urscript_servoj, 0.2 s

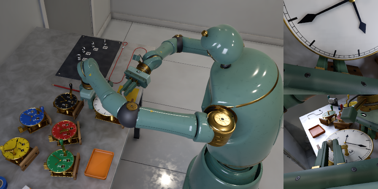R joints 90 26 -72 113 -132 35 12, 551 115 118, 29 92 -25, 95 -31 -4, 11. L joints 116 19 -93 58 131 -112 78, 690 157 25, -1 0 -100, -4 100 0, 12. Torso joints 124. Camera 223 973 1009, 20 -69 -70, -94 -33 5
servoj([1.5752, 0.4471, -1.2617, 1.9655, -2.3092, 0.6191, 0.2143]) # right
rq_move(228) # right
servoj([2.0165, 0.3318, -1.6156, 1.0185, 2.2913, -1.9610, 1.3695]) # left
rq_move(226) # left
set_torso([0.124])

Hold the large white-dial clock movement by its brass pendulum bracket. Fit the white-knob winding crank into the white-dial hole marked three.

servoj([1.5852, 0.4435, -1.2717, 1.9561, -2.2962, 0.6338, 0.2077]) # right
rq_move(254) # right
servoj([2.0178, 0.3288, -1.6176, 1.0161, 2.2918, -1.9655, 1.3699]) # left
rq_move(255) # left
